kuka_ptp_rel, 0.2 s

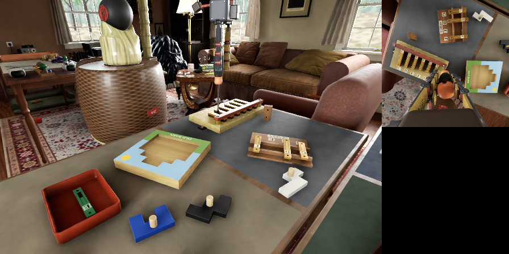R joints -7 -3 35 105 1 42 -10, 489 56 241, 1 1 -100, 28 -96 0, 34. Torso joints 246. Camera 850 -544 348, -57 70 -43, 78 63 -1

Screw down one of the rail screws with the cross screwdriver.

PTP_REL {A1 -0.50, A2 0.22, A3 -0.05, A4 -0.16, A5 -0.21, A6 0.14, A7 -25.22}
GRIP(25.2)
